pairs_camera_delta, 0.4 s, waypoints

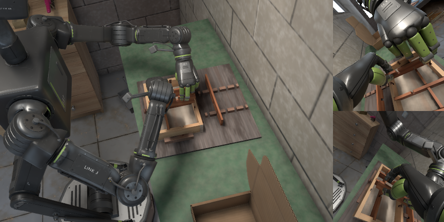R -46 -44 1150, 3 50 86, -19 -85 50, 23, tips 15 28 124, 24 65 125, 6 66 126, -10 40 66, -21 39 59. L 64 -56 1168, 7 72 70, -18 -68 71, 2, tips 15 -37 124, 24 -53 126, 7 -55 125, -10 -43 56, -22 -42 51. Base. Camera 1021, -10 -62 -78

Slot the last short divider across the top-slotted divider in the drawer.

R: position x=+2 y=+14 z=+15 rotation rx=+0.4 ry=-0.3 rz=+0.2 grip=-14 thumb thumb_x=+0 thumb_y=+6 thumb_z=+0 index index_x=+0 index_y=-8 index_z=+0 middle middle_x=+0 middle_y=-9 middle_z=+0 ring ring_x=+0 ring_y=+0 ring_z=+0 little little_x=+0 little_y=+0 little_z=+0 | L: position x=-1 y=+2 z=-2 rotation rx=+2.7 ry=-3.1 rz=-1.8 grip=-2 thumb thumb_x=+5 thumb_y=-24 thumb_z=-10 index index_x=-3 index_y=+14 index_z=-6 middle middle_x=-2 middle_y=+10 middle_z=-5 ring ring_x=+0 ring_y=+1 ring_z=+0 little little_x=+0 little_y=+0 little_z=+0
